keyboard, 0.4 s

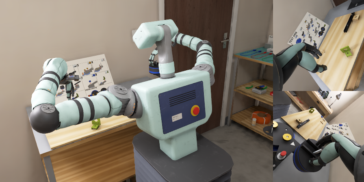R 109 486 1524, 0 100 -2, -89 -1 -46, 46, tips 13 10 104, 20 69 106, 6 69 106. L -335 462 1005, 0 100 0, 9 0 -100, 32, tips 12 -17 105, 20 -62 106, 6 -62 105. Base. Camera 692, -2 41 91, 100 5 0

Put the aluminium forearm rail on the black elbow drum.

R> r22 w1 x1
